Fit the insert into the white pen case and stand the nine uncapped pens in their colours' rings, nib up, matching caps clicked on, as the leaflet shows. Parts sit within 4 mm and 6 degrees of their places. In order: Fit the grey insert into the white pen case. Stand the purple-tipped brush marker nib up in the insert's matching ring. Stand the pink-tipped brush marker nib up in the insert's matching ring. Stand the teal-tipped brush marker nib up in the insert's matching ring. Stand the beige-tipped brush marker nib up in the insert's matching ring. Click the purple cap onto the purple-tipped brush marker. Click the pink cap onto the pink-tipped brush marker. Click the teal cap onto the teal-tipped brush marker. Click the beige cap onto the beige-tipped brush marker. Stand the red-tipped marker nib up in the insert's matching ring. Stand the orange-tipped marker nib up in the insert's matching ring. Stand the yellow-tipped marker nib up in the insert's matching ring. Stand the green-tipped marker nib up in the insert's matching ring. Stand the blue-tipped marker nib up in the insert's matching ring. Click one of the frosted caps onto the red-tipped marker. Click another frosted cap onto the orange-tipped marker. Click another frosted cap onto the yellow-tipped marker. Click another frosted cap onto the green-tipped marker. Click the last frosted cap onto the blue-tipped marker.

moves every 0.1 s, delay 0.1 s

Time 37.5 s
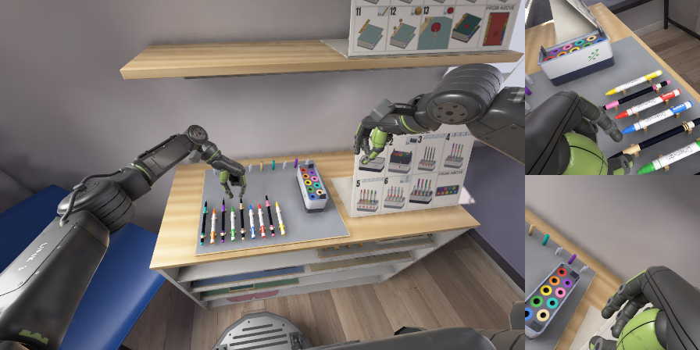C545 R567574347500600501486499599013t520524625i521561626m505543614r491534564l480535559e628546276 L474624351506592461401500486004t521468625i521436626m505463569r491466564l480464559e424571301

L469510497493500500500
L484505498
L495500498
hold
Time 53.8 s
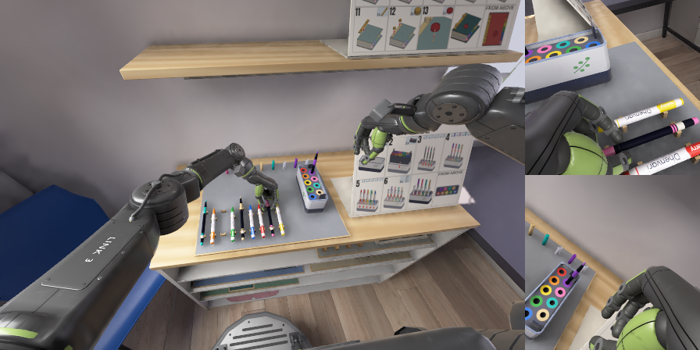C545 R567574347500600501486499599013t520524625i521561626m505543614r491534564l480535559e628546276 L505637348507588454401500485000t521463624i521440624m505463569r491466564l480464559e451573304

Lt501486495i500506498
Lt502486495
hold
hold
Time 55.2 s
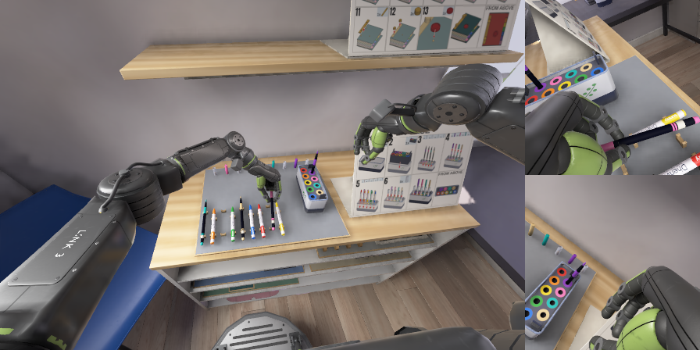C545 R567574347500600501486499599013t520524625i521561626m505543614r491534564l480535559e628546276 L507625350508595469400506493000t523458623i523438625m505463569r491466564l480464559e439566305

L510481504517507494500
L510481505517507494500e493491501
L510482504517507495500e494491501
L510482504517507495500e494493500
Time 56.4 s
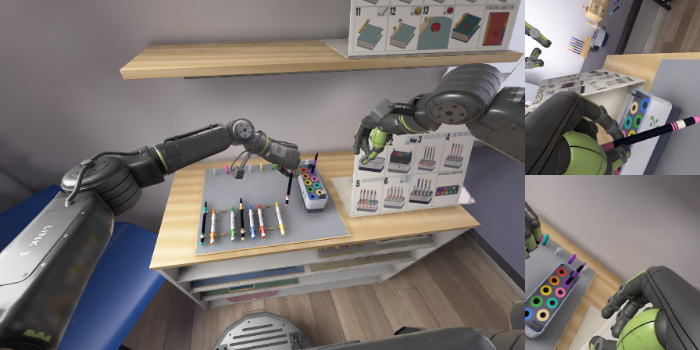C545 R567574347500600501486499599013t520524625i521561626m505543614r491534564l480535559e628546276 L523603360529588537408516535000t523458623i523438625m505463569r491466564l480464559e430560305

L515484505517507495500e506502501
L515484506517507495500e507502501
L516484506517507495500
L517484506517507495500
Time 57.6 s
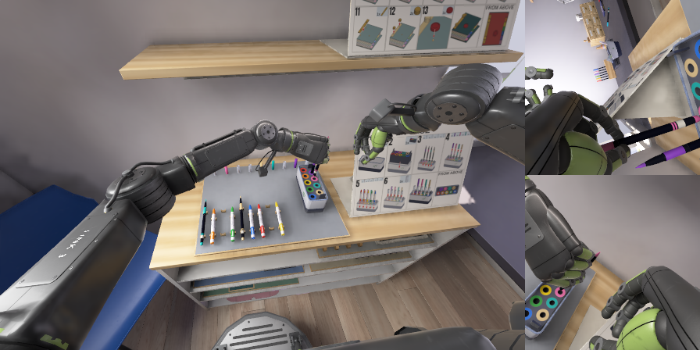C545 R567574347500600501486499599013t520524625i521561626m505543614r491534564l480535559e627546276 L547591370555546569422500562000t523458623i523438625m505463569r491466564l480464559e444567305

hold
L499499498
L500501498
L500504499
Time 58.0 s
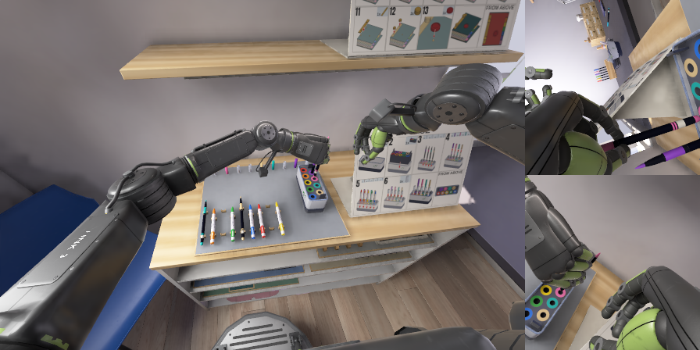C545 R567574347500600501486499599013t520524625i521561626m505543614r491534564l480535559e628546277 L547592370555546569422500562000t523458623i523438625m505463569r491466564l480464559e444567305

L500505499
L500504498500500499500e503500501
L500503498e502498501
L499503499e502499500
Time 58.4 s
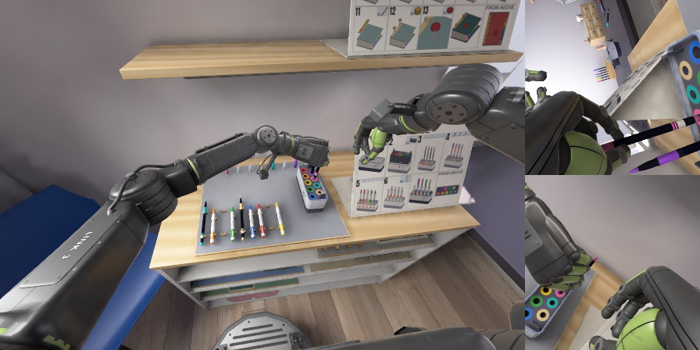C545 R567574347500600501486499599013t520524625i521561626m505543614r491534564l480535559e628546276 L547594369556546569422501562000t523458623i523438625m505463569r491466564l480464559e445568305

L499504499
L499503499
L499501499
hold
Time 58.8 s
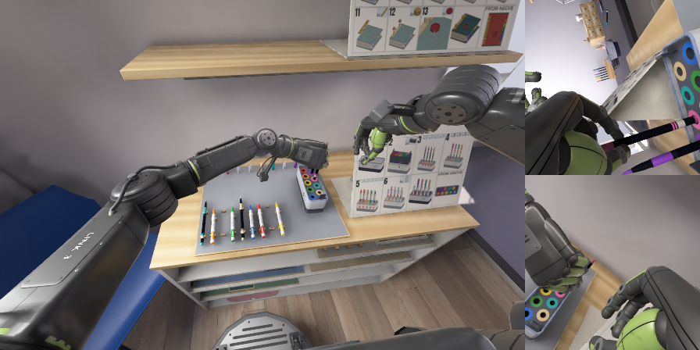C545 R567574347500600501486499599013t520524625i521561626m505543614r491534564l480535559e628546276 L547596370556546569422501562000t523458623i523438625m505463569r491466564l480464559e445569305

L499499498
hold
L499501499
L497510500499500498500e503507499
L496519500498500497500e503512497
L497525500e505516495
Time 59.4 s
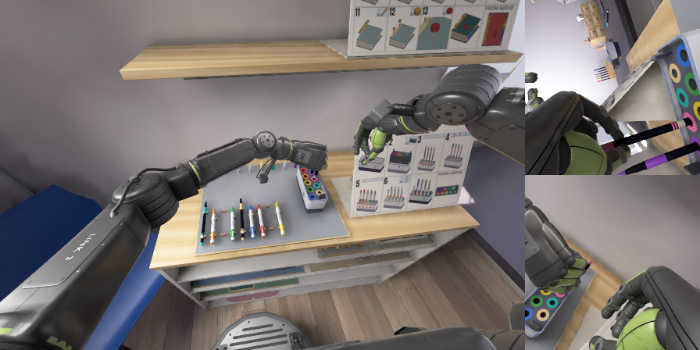C545 R567574347500600501486499599013t520524625i521561626m505543614r491534564l480535559e628546276 L547599370557546569422503562000t523458623i523438625m505463569r491466564l480464559e445570305

L499525499e508517495
L499524499e509516494
L499519499e508512495
L499510499
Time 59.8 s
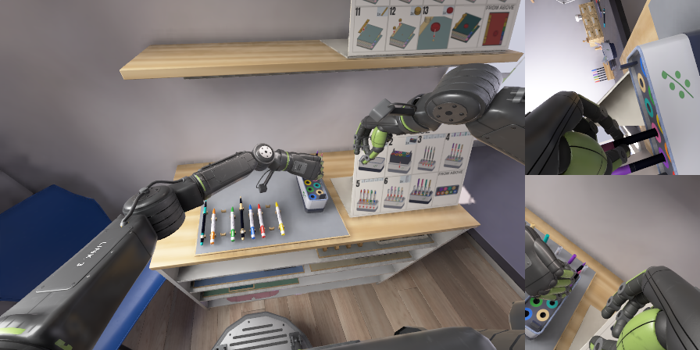C545 R567574347500600501486499599013t520524625i521561626m505543614r491534564l480535559e628546276 L546610370557546568422504562000t523458623i523438625m505463569r491466564l480464559e447577302

L499503498
hold
hold
Lt502510502i500497500
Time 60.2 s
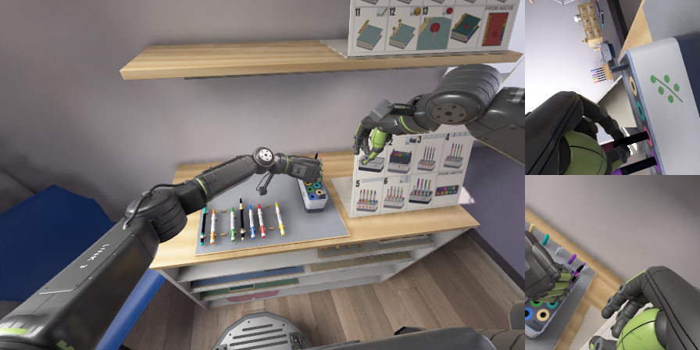C545 R567574347500600501486499599013t520524625i521561626m505543614r491534564l480535559e628546277 L546612370557546568422504562000t522458623i523438625m505463569r491466564l480464559e448578302

Lt503514503
Lt504516503
Lt500506501i499496500
Lt497496499
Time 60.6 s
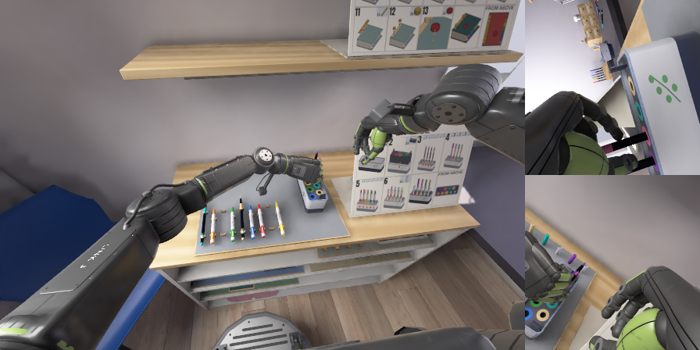C545 R567574347500600501486499599013t520524625i521561626m505543614r491534564l480535559e628546276 L546612370557546568422504562008t526472626i523435625m505463569r491466564l480464559e448579302

Lt496492499
L499498499t497493499
hold
hold
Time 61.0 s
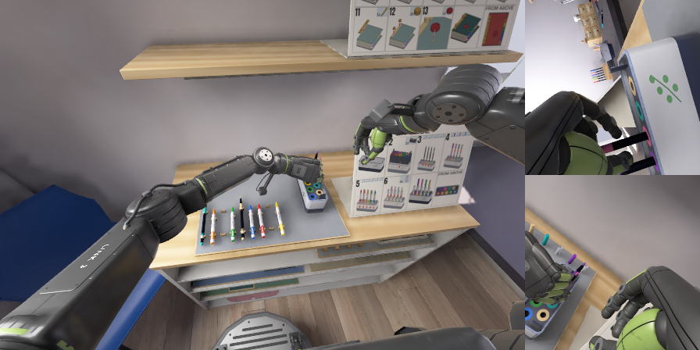C545 R567574347500600501486499599013t520524625i521561626m505543614r491534564l480535559e628546277 L546612370557546568422504562002t522465625i522432625m505463569r491466564l480464559e448578302

Lt500499500i499500501
hold
hold
hold
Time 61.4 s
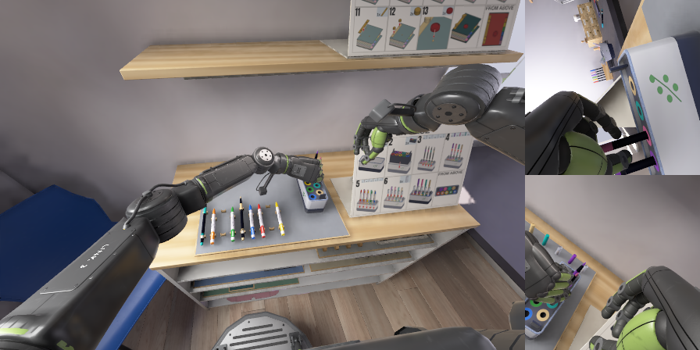C545 R567574347500600501486499599013t520524625i521561626m505543614r491534564l480535559e628546276 L546612370557546568422504562001t521463625i521432626m505463569r491466564l480464559e448578302

hold
hold
hold
hold
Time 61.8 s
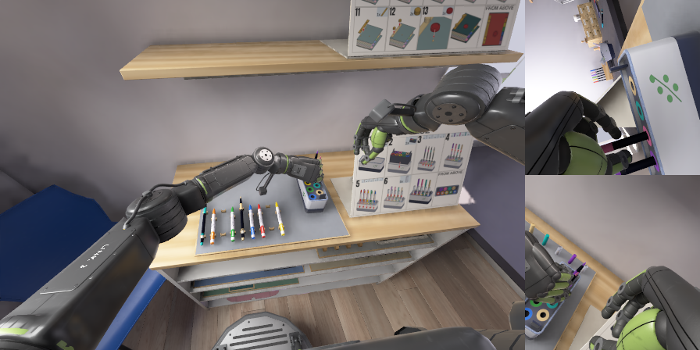C545 R567574347500600501486499599013t520524625i521561626m505543614r491534564l480535559e628546276 L546612370557546568422504562001t521463625i521432626m505463569r491466564l480464559e448578302

L493494492
L485490486499500500500
L474492484494498501500
L467496486489495503500e465482503
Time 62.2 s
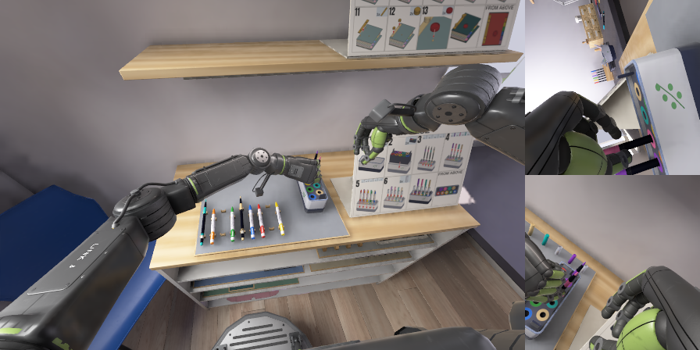C545 R567574347500600501486499599013t520524625i521561626m505543614r491534564l480535559e627546276 L542610366557547568422505562001t521463625i521432626m505463569r491466564l480464559e442578302

L460501489484493505500e464475502
L456504491481492506500
L453506492479491507500
L452506493478491507500
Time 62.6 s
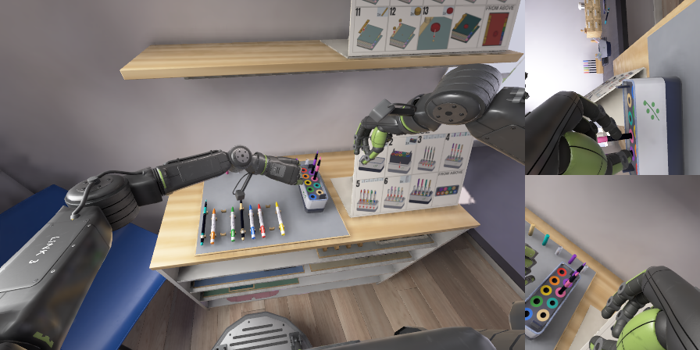C545 R567574347500600501486499599013t520524625i521561626m505543614r491534564l480535559e628546276 L525612362545566560415513551001t521463625i521432626m505463569r491466564l480464559e427569302

L451506493478490507500e476480496
L451507493478490507500e478481495
L452507494479491507500e482485495
L452508494479491507500e484488494
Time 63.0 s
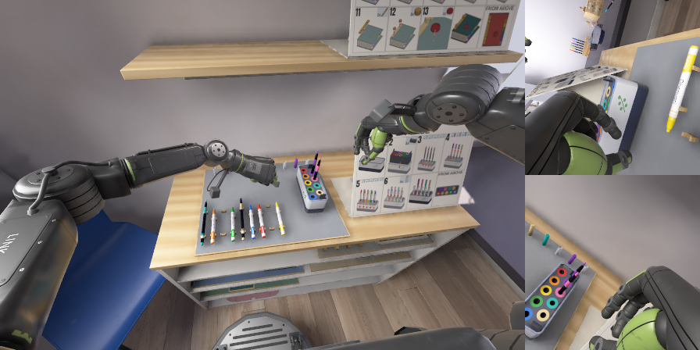C545 R567574347500600501486499599013t520524625i521561626m505543614r491534564l480535559e628546276 L504616358531586540407518533001t521463625i521432626m505463569r491466564l480464559e415560300

L452507494478490507500e486489494
L451507494478490507500e488492495
L451508495478491507500e491494495
L451509494479491507500e494498498
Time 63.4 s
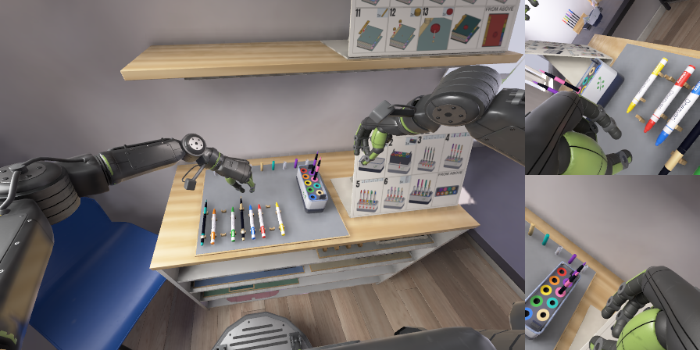C545 R567574347500600501486499599013t520524625i521561626m505543614r491534564l480535559e628546276 L483620354518597514402516513001t521463625i521432626m505463569r491466564l480464559e409556297

L452508495479491507500e495503496
L452510494479491507500e498508498
L455508495480491506500
L459508495482492506500
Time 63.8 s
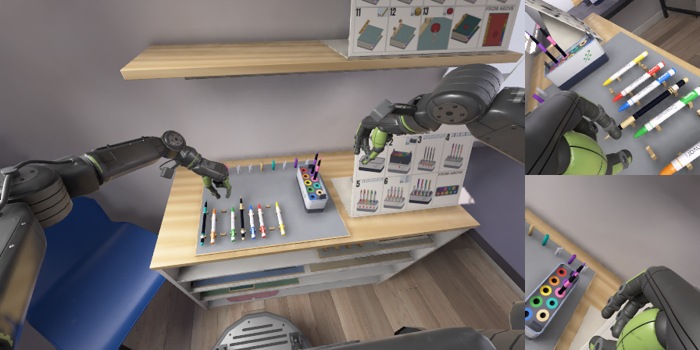C545 R567574347500600501486499599013t520524625i521561626m505543614r491534564l480535559e628546276 L462624351509598484400508496001t521463625i521432626m505463569r491466564l480464559e406557295

L466507496485494505500
L474505497489495504500
L486502497494497502500
L495500498498499501500
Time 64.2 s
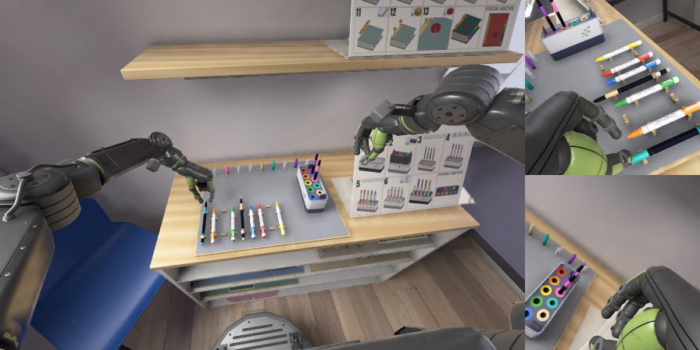C545 R567574347500600501486499599013t520524625i521561626m505543614r491534564l480535559e628546276 L449627349506594465401501486001t521463625i521432626m505463569r491466564l480464559e407560296

hold
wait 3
L500499499
hold
hold
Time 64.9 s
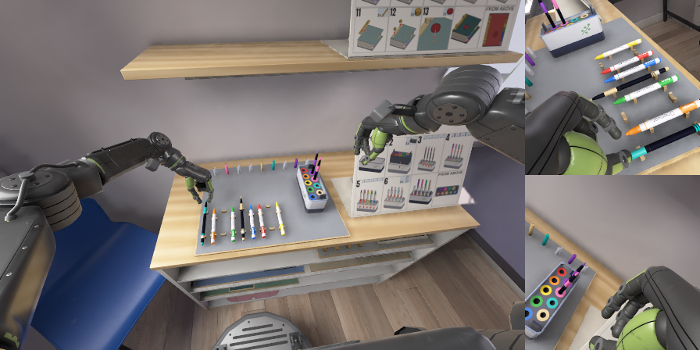C545 R567574347500600501486499599013t520524625i521561626m505543614r491534564l480535559e628546276 L449627349505593465401500485001t521463625i521432626m505463569r491466564l480464559e408560296

hold
Lt500505500i500504500
hold
hold
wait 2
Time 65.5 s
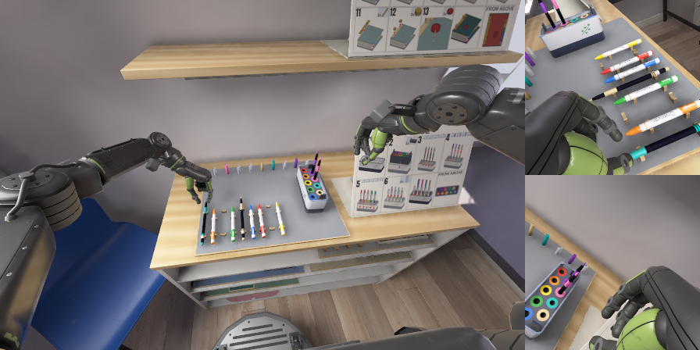C545 R567574347500600501486499599013t520524625i521561626m505543614r491534564l480535559e628546276 L449627349505593465401500485004t521468625i521436626m505463569r491466564l480464559e408560296

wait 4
L501506492496500500500
L502513484493501499500
L502517481492501499500
L501516482493500499500
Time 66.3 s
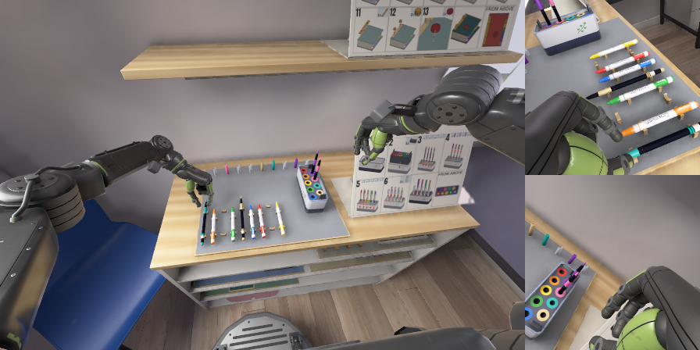C545 R567574347500600501486499599013t520524625i521561626m505543614r491534564l480535559e628546276 L449630345505591460401500486004t521468625i521436626m505463569r491466564l480464559e408562296

L501514487495500499500e501515496
L500511491e500513497
L499506495
L499501498
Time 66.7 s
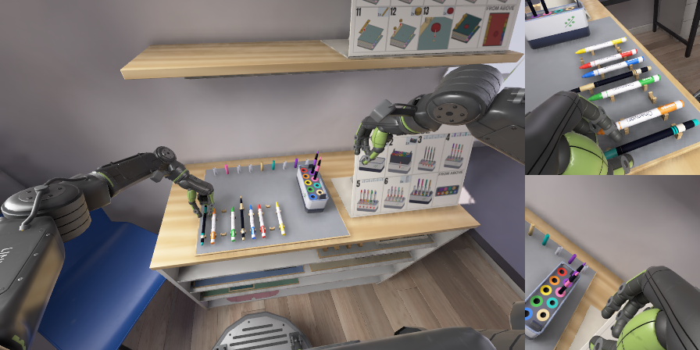C545 R567574347500600501486499599013t520524625i521561626m505543614r491534564l480535559e628546276 L450636340507588453401500486004t521468625i521436626m505463569r491466564l480464559e408567295

hold
hold
Lt500494500i501503500
Lt501489497i501507498
Lt501488497
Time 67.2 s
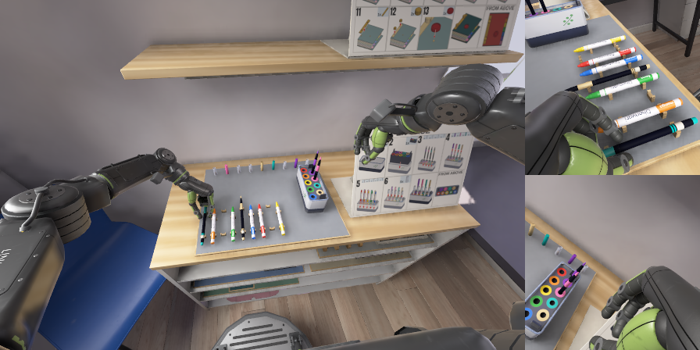C545 R567574347500600501486499599013t520524625i521561626m505543614r491534564l480535559e628546276 L450637339506588453401500486000t521465625i521438626m505463569r491466564l480464559e408568294

Lt501487496i500506498
L500499499t500487495i499506498
Lt501487495
Lt502488495
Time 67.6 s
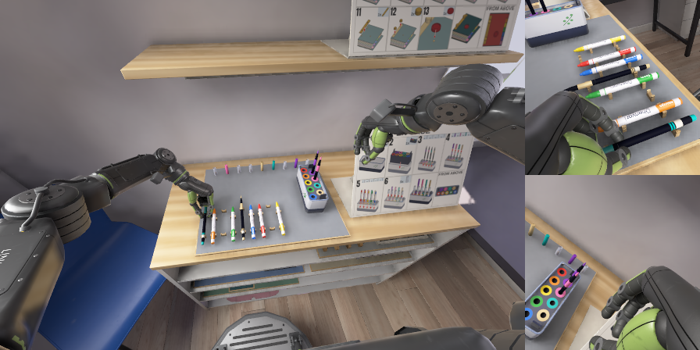C545 R567574347500600501486499599013t520524625i521561626m505543614r491534564l480535559e628546276 L450637339506588453401500486000t522460623i522440625m505463569r491466564l480464559e408568294

Li500507498
hold
Lt501489496
hold
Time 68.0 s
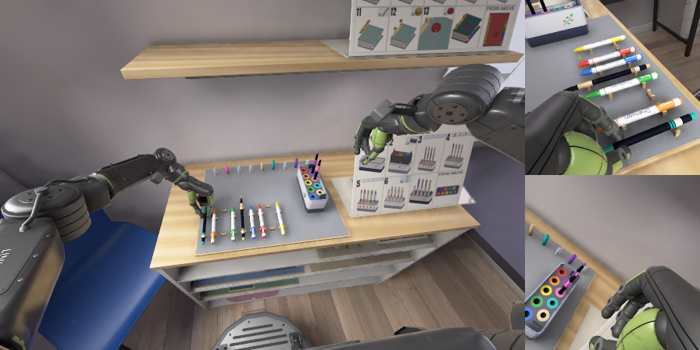C545 R567574347500600501486499599013t520524625i521561626m505543614r491534564l480535559e628546276 L450637340506588453401500486000t523459623i522440625m505463569r491466564l480464559e408568294

hold
L500487499501500500500
L502475499502501499500
L513472501508503498500
L527477503513505496500
